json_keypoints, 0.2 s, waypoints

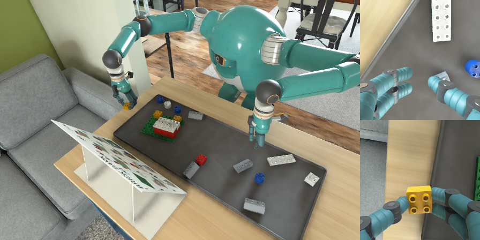R 655 -120 73, 1 0 -100, -41 91 0, 25, tips 0 -22 145, 12 20 146, -12 21 145. L 417 412 84, 0 0 -100, 65 76 0, 20, tips 0 19 145, 12 -18 147, -12 -18 147. Base. Camera 921 679 775, -39 -57 -72, -77 63 -8
{"right": {"points": [654.4, -120.1, 193.0, 664.3, -140.3, 73.0, 645.7, -99.3, 73.0], "thumb": [0.0, -21.6, 144.9], "index": [11.5, 20.2, 145.9], "middle": [-11.5, 20.9, 145.5]}, "left": {"points": [417.2, 411.6, 203.9, 430.2, 426.8, 83.9, 404.1, 396.4, 83.9], "thumb": [0.0, 19.3, 145.3], "index": [11.5, -17.9, 146.7], "middle": [-11.5, -17.9, 146.6]}, "base": [0.0, 0.0, 0.000]}

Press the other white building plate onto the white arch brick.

{"right": {"points": [654.3, -120.1, 193.0, 661.2, -133.6, 73.0, 648.7, -106.1, 73.0], "thumb": [0.0, 9.7, 129.5], "index": [11.5, -6.0, 134.2], "middle": [-11.5, -2.4, 136.2]}, "left": {"points": [386.4, 462.1, 191.9, 397.9, 479.4, 72.0, 373.9, 446.6, 71.9], "thumb": [0.0, 19.4, 145.3], "index": [11.5, -18.0, 146.7], "middle": [-11.5, -17.6, 146.5]}, "base": [0.1, -0.1, 0.000]}
